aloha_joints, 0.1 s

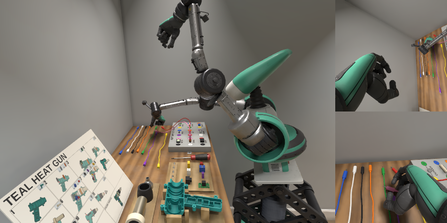R joints 112 6 -112 42 70 -95 146, 730 -193 57, 45 -10 -89, -23 -97 -1, 12, tips 18 28 106, 18 66 108, 6 43 74, -10 40 67, -22 39 59. L joints 147 11 -38 44 61 -115 -17, 478 137 564, 34 20 -92, -72 68 -12, 11, tips 18 -28 106, 18 -66 108, 6 -43 75, -10 -40 66, -21 -39 60. Torso joints 176. Base. Camera 126 1005 536, 37 -89 -27, -93 -37 -5
[2.564, 0.184, -0.664, 0.759, 1.072, -2.009, -0.291, 0.11, 0.018, -0.028, 0.106, 0.018, -0.066, 0.108, 0.006, -0.043, 0.075, -0.010, -0.040, 0.066, -0.021, -0.039, 0.060, 1.962, 0.098, -1.963, 0.725, 1.216, -1.662, 2.543, 0.12, 0.018, 0.028, 0.106, 0.018, 0.066, 0.108, 0.006, 0.043, 0.074, -0.010, 0.040, 0.067, -0.022, 0.039, 0.059, 0.176, 0.000, 0.000, 0.000]

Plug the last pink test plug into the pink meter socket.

[2.565, 0.183, -0.664, 0.760, 1.072, -2.009, -0.289, 0.11, 0.018, -0.029, 0.106, 0.018, -0.066, 0.108, 0.006, -0.043, 0.075, -0.010, -0.040, 0.066, -0.021, -0.039, 0.060, 1.948, 0.083, -1.963, 0.695, 1.209, -1.661, 2.572, 0.12, 0.017, 0.027, 0.107, 0.018, 0.067, 0.108, 0.006, 0.043, 0.074, -0.010, 0.040, 0.067, -0.022, 0.040, 0.059, 0.176, 0.000, 0.000, 0.000]
